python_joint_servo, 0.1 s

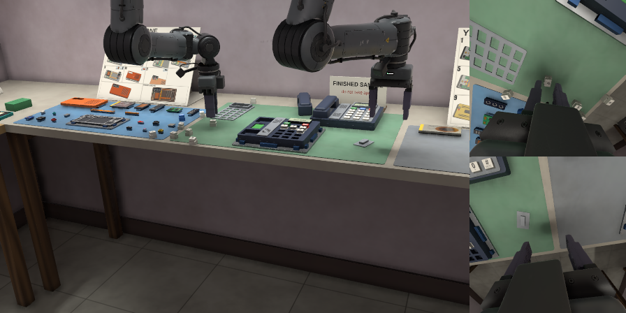R joints -22 -12 25 117 -33 -92 5, 272 -310 101, 0 0 -100, 0 -100 0, 71. L joints -11 5 4 96 -52 -83 -27, 337 241 42, 0 0 -100, -97 -26 0, 26. Torso joints 575. Base. Camera -986 -480 494, 83 41 -38, 42 -91 -6
right.servo_j([-0.381, -0.216, 0.438, 2.034, -0.583, -1.602, 0.093])
right.gripper.move(0.071)
left.servo_j([-0.192, 0.088, 0.074, 1.679, -0.904, -1.442, -0.466])
left.gripper.move(0.026)
torso.move(0.575)
base.move(0.000, 0.000, 0.000)

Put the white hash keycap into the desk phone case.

left.servo_j([-0.188, 0.105, 0.050, 1.663, -0.882, -1.423, -0.455])
